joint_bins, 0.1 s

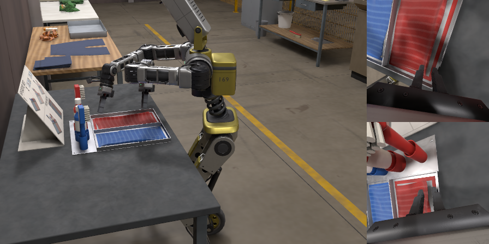R joints 82 25 -90 83 85 -59 38, 536 -8 900, 22 41 -89, 38 -87 -31, 20. L joints 89 -13 -99 86 88 -103 119, 324 -73 898, 8 36 -93, 34 -88 -32, 20. Torso joints 392. Base. Camera 85 1897 1680, 2 -91 -40, -100 -2 0

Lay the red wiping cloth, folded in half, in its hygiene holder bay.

140 123 123 131 121 114 144 47 131 141 138 144 126 137 129 47 129 128 128 128
